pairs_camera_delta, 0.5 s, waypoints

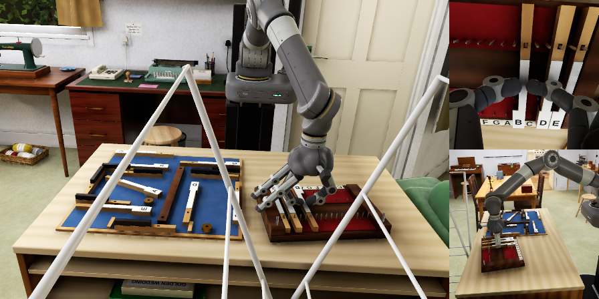R 212 145 963, -3 91 42, -99 2 -10, 5, tips 0 -15 158, 30 126 156, 0 13 161, -30 126 156. Base. Camera 570, 3 -91 -42

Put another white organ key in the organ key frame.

position x=+0 y=-1 z=-1 rotation rx=+0.0 ry=+0.5 rz=+0.2 grip=+10 thumb thumb_x=+0 thumb_y=-5 thumb_z=+0 index index_x=+0 index_y=+0 index_z=+0 middle middle_x=+0 middle_y=+5 middle_z=+0 ring ring_x=+0 ring_y=-1 ring_z=+0 | base forward=+0 left=+0 turn_left=+0.0
